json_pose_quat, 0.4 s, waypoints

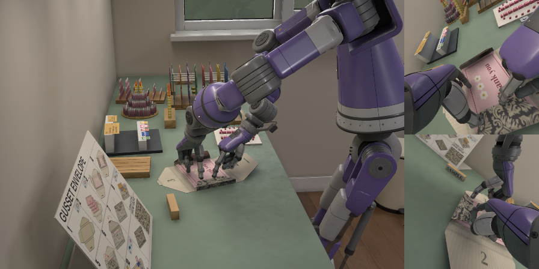R 344 90 15, 2 7 -100, 86 51 6, 0, tips 33 78 94, 30 109 122, 5 40 64, -10 38 59. L 452 147 29, -11 12 -99, -66 73 17, 47, tips 15 -5 124, 15 -89 125, 6 -44 74, -10 -40 66. Base. Camera 104 1533 730, 21 -90 -37, -97 -22 -1
{"right": {"position": [0.344, 0.090, 0.015], "rotation": [0.008, -0.492, -0.870, -0.038], "gripper": 0.000, "thumb": [0.033, 0.078, 0.094], "index": [0.030, 0.109, 0.122], "middle": [0.005, 0.040, 0.064], "ring": [-0.010, 0.038, 0.059]}, "left": {"position": [0.452, 0.147, 0.029], "rotation": [0.031, 0.359, -0.930, -0.079], "gripper": 0.047, "thumb": [0.015, -0.005, 0.124], "index": [0.015, -0.089, 0.125], "middle": [0.006, -0.044, 0.074], "ring": [-0.010, -0.040, 0.066]}, "base": [0.000, 0.000, 0.000]}

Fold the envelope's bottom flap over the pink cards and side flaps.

{"right": {"position": [0.387, 0.039, 0.055], "rotation": [0.009, -0.493, -0.869, -0.033], "thumb": [0.033, 0.078, 0.095], "index": [0.029, 0.109, 0.121], "ring": [-0.010, 0.037, 0.059]}, "left": {"position": [0.449, 0.148, 0.023], "rotation": [0.034, 0.359, -0.929, -0.086], "gripper": 0.049, "index": [0.015, -0.093, 0.126], "middle": [0.006, -0.044, 0.075]}}
